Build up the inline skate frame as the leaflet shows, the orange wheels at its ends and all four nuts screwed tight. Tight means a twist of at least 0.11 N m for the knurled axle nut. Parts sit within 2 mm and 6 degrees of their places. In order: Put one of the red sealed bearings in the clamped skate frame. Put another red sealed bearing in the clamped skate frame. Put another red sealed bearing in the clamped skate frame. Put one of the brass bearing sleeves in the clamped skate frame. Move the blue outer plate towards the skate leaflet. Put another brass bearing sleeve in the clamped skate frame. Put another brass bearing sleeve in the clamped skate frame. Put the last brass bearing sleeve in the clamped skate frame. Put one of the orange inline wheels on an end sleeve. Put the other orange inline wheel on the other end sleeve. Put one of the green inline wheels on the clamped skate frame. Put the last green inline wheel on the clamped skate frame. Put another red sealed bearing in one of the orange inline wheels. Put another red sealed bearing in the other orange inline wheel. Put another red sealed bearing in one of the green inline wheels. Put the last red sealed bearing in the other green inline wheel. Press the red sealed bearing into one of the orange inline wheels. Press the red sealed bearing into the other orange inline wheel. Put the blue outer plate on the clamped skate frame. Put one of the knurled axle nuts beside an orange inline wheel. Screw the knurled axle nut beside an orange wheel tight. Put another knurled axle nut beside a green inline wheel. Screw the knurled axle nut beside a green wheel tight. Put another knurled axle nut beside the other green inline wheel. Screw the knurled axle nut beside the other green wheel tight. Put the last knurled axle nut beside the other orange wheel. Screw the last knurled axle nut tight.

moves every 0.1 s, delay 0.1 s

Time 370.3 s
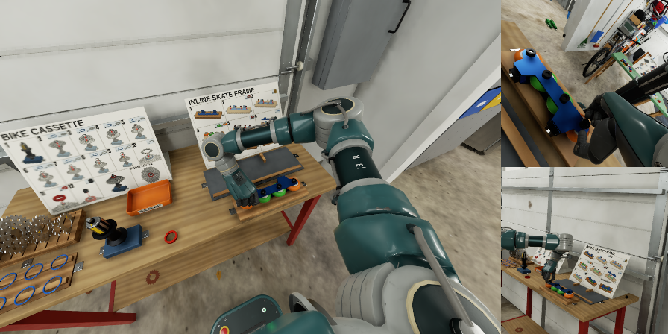C549 R497633327500600500570500429014t517526606i517567608m507543574r490540566l479539560e549557330 E477548

R499500499501502500500
R500500499500503500500t500503500
R500500499500503500500t500498500
R499500499500502500500t500502498i501494497m500500499r500500499l500500499
R499500499500507500500t501507496i502490494m500500497r500500497l500500497
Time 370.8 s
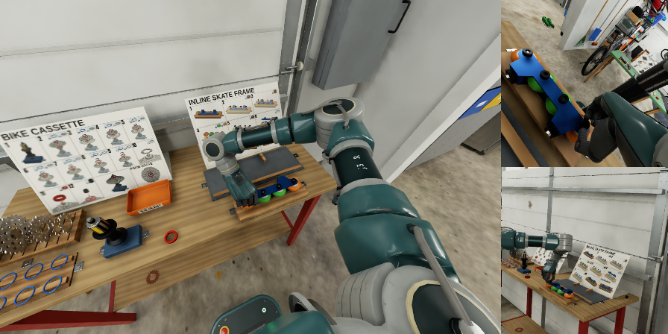C548 R497633327500600500567500426008t517530606i518563609m507543574r490540566l479539560e549557330 E477548

R499500500500526500500t501511495i502488493
R499499500500545500500m500500497r500500497l501500497e528506494
R499499500500555500500t501511496i502487494m500500497r500500497
R499499500501557500500m500500497l501501498e541501488
R500499500501557501500m500500497r500500497l500500498
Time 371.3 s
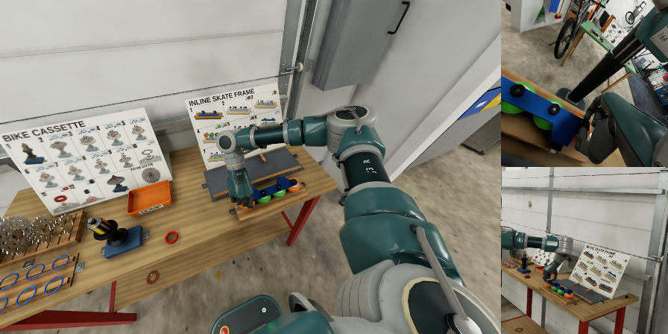C549 R496634327501600500519500402006t518532606i518562608m507543570r490540562l479540556e559560328 E477548

R500500500500556501500m500500497l500500498e546499481
R500500500500556501500m500500497r500501497l500500498
R500500500500557500500
R500500500500556501500m500501497l500501498e540495475
R501500500501553501500
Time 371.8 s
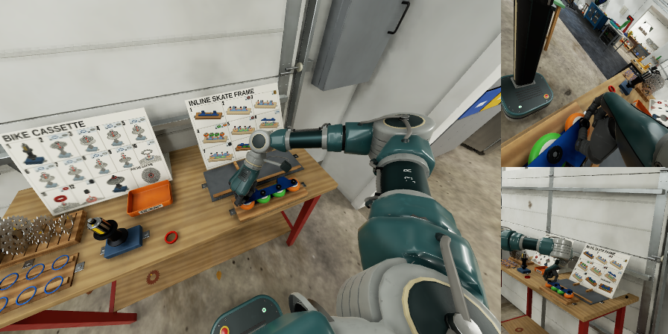C548 R496634328501600501420501440006t518532606i518561608m507543565r490541558l479540553e585559315 E477548

R501500499501545501500r500501499
R500500499500536501500e516490486
R500500499500531500500
R500500499500530500500m500501499r499501499l500501499e508493493
R500500498500530500500
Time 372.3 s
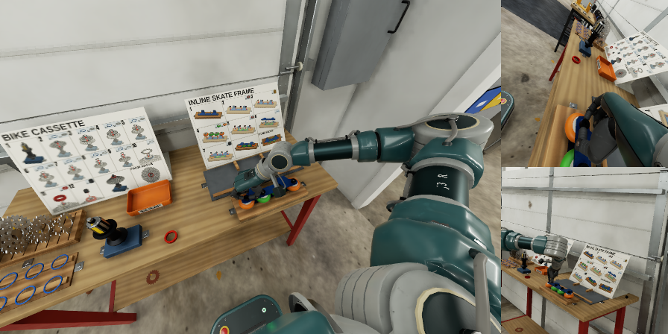C548 R497633328501600501400501507006t518532606i518561608m507544563r490542557l478541551e593554309 E477548

R500500498500530500500
R500500498500531500500
R500500498501534500500
R500500498501539500500e493512506
R500500498500543500500
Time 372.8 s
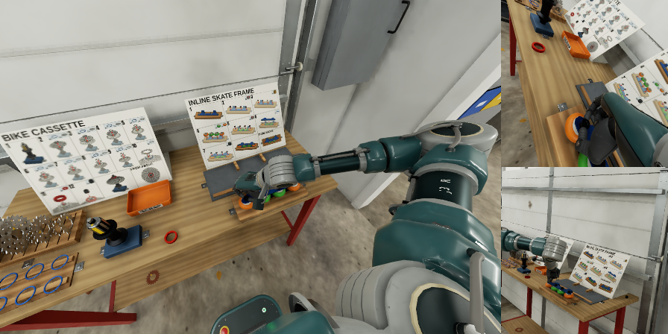C548 R497634328501600501416500555007t517532606i518561608m507545562r490542556l478542551e594558308 E477548

R499500498500549500500e472513523
R499500498501554500500
R499500498501556500500e448516531
R499500498500556500500
R499500498500557499500e447517523
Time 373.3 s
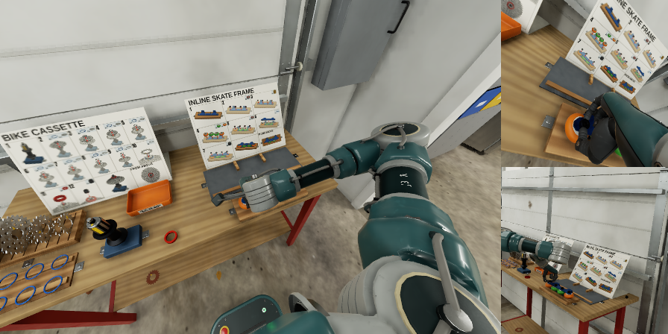C548 R497634328500600501490499599007t517532606i518561608m507545562r490542556l478542551e578565320 E477548

R499500498500553499500e451509518
R499500498500534499500
hold
hold
hold
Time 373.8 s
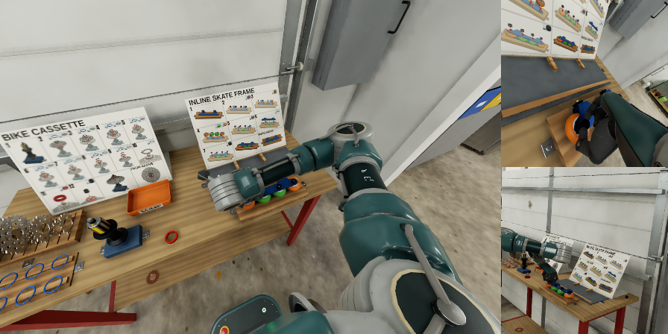C548 R498633327500600501557499582007t517532606i518561609m507545562r490542556l478542551e560570327 E477548

Rt501506497i502493496e498494501
R499500499500495499500t499500500i500499500e499486502
R499500500500476499500t500499500i500501500e513479498
R499500500499456500500t500498500i500502500
R501500499499446500500t500497500i500502499
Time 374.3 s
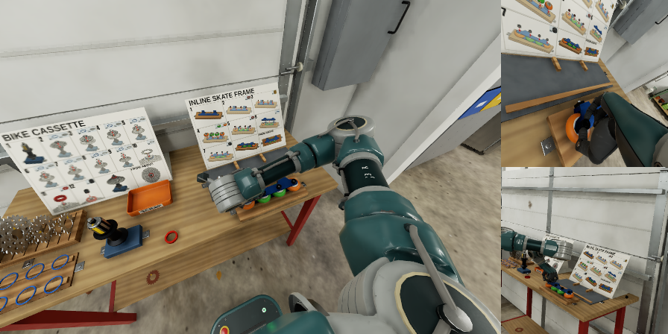C548 R498634328501600501545498589008t517531607i518562609m507545562r490542556l478542551e561565327 E477548

R501499499500443500500t500497501i500503500
R500499500500442500500t499495500i499504500m500499504r500500503l500499503
R499499500500443500500t500498500m500499506r500499504e551487467
R499499499501448500500m500500506r501497504l501498506
R499499499500453501500i500500499m499500506r500499505l501499503
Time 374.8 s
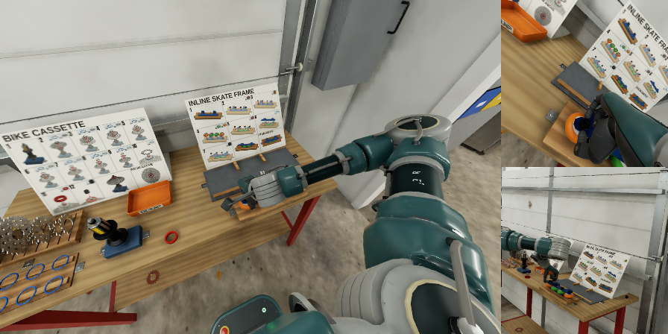C548 R497634328502600501441501581015t517526607i517567608m507544567r490541559l478541554e589556312 E477548

R499499499499459501500m499500505l500500503e513485487
R498499500500467501500m500499504r500501503l500500502
R498499500500472501500m500499503r500500502
R499499499500475501500r500500502
R499499499500475500500l500500501
